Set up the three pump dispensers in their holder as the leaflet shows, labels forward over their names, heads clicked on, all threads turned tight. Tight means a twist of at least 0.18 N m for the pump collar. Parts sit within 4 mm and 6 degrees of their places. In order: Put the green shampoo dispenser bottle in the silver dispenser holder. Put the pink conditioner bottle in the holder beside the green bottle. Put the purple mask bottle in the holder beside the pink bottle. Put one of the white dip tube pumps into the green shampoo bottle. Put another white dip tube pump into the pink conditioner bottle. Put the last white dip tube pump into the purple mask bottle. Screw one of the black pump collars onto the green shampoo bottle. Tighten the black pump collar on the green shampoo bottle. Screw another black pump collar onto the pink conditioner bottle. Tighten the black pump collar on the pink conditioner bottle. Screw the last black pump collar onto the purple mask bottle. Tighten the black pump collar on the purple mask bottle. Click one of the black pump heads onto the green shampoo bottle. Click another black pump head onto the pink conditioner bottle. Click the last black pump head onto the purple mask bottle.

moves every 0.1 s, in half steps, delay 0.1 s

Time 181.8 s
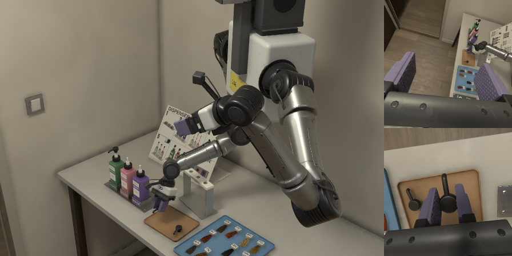C528 R464801648470589467426500567025e551727680 L500633514436551557565497576094e579675485

R433426556e466504536
R433430562500502500500e460502538
R434432568e456500541
R436436570500502500500e454498543
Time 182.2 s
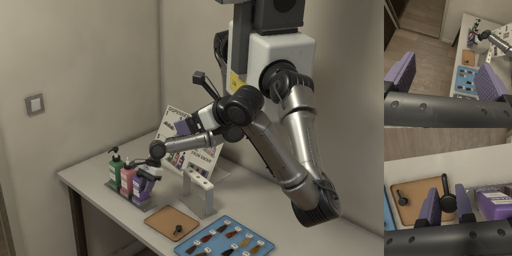C528 R449785662470589467427501568025e542727688 L500633514436551557565497576094e579675485

R436438574500504500500e450496545
R438442578
R441444583500502500500
R443448585
